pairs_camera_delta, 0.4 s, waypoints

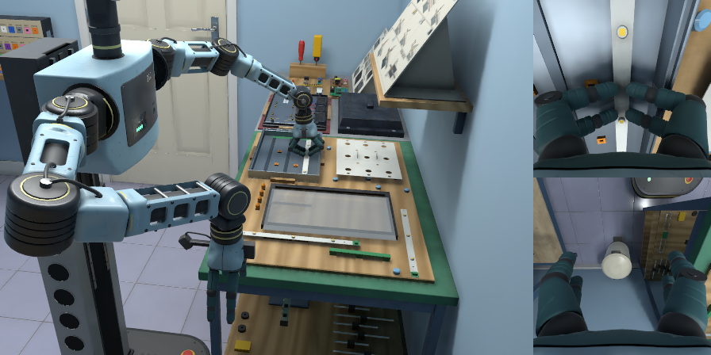R -77 227 977, -2 88 47, 13 -46 88, 112, tips 19 -66 131, 19 66 131, -19 66 131, -19 -66 131. L 145 -76 1760, 12 88 47, 98 -5 -17, 8, tips 19 12 108, 19 -12 108, -19 -12 108, -19 12 108. Base. Camera 777, 2 -88 -47

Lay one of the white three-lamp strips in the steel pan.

R: position x=+0 y=+0 z=+0 | L: position x=+0 y=+5 z=+3 rotation rx=+0.1 ry=+0.0 rz=+0.0 grip=-8 thumb thumb_x=+0 thumb_y=-3 thumb_z=-2 index index_x=+0 index_y=+6 index_z=-4 middle middle_x=+0 middle_y=+4 middle_z=-2 ring ring_x=+0 ring_y=-4 ring_z=-3 | base forward=+0 left=+0 turn_left=+0.0
